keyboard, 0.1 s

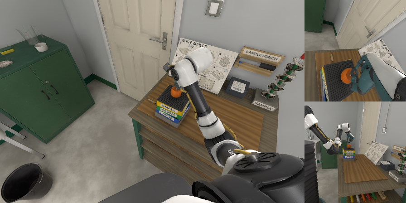R 123 454 498, 0 100 -2, -17 2 99, 14, tips 18 26 107, 18 66 108, 6 45 64, -10 42 58, -21 41 52. Base. Head -24 49. Camera 694, 0 76 65, 100 0 0

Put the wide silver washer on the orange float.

> f2 x14
